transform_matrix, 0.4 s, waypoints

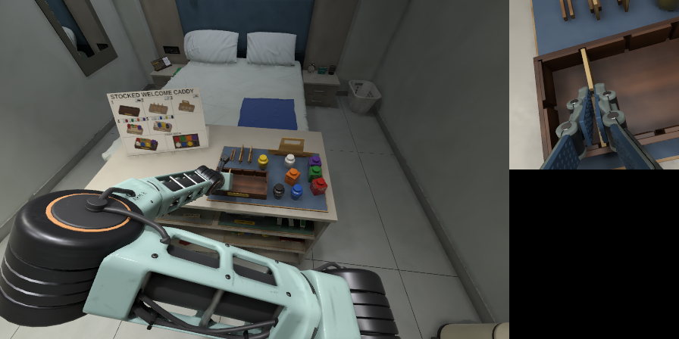R 464 320 831, 60 0 -80, 1 -100 0, 4. Base. Camera -4 144 1480, 64 8 -76, 12 -99 0
matrix: 0.798 0.006 0.602 0.464 0.007 -1.000 0.001 0.320 0.602 0.003 -0.798 0.831; gripper: 0.004
base: 0.000 0.000 0.000

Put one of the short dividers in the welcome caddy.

matrix: 0.799 0.006 0.602 0.463 0.007 -1.000 0.000 0.320 0.602 0.004 -0.799 0.830; gripper: 0.020
